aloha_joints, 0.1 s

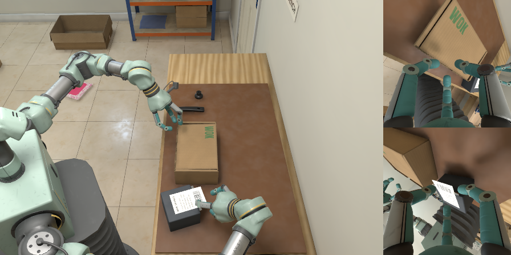R joints 81 49 -75 80 -85 100 -41, 519 -196 120, -18 69 -70, -80 -52 -30, 51, tips 0 -34 147, 29 16 147, -29 17 147. L joints 93 47 -80 106 -113 82 -9, 553 143 167, 32 -42 -85, 60 -61 52, 35, tips 0 26 146, 22 -13 147, -22 -13 147. Torso joints 373. Base. Camera 239 -655 1077, 29 61 -74, 89 -45 -2
[1.617, 0.819, -1.395, 1.858, -1.971, 1.437, -0.166, 0.25, 0.000, 0.026, 0.146, 0.022, -0.013, 0.147, -0.022, -0.013, 0.147, 1.411, 0.848, -1.318, 1.393, -1.480, 1.753, -0.711, 0.36, 0.000, -0.034, 0.147, 0.029, 0.016, 0.147, -0.029, 0.017, 0.147, 0.373, 0.000, 0.000, 0.000]

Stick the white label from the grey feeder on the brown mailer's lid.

[1.695, 0.721, -1.460, 1.778, -2.006, 1.536, -0.209, 0.25, 0.000, 0.026, 0.146, 0.023, -0.013, 0.147, -0.022, -0.012, 0.147, 1.359, 0.799, -1.327, 1.227, -1.410, 1.857, -1.022, 0.36, 0.000, -0.034, 0.147, 0.029, 0.016, 0.147, -0.029, 0.017, 0.147, 0.373, 0.000, 0.000, 0.000]
